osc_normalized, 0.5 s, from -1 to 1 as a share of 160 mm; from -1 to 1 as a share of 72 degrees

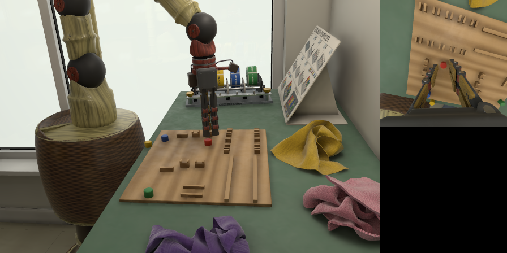R 483 -146 65, 2 1 -100, 37 -93 0, 32. Camera 690 -1101 450, -25 90 -36, 97 24 -7

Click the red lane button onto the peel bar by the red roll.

[-0.001, 0.004, 0.079, -0.007, -0.005, 0.524, 0.52]
